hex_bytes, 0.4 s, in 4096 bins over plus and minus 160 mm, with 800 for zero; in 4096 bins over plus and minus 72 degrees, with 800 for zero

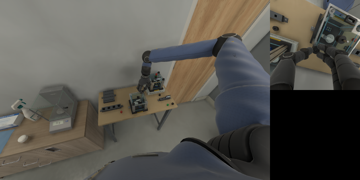R 77 694 610, -5 100 -3, -85 -5 -53, 11, tips 0 -18 176, 15 17 178, -15 16 177. Base. Head -14 48. Camera 857, 0 75 67, 100 0 0

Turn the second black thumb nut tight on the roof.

8237FE80080B7C1C86FFF800800800800800800800800800800800800800800
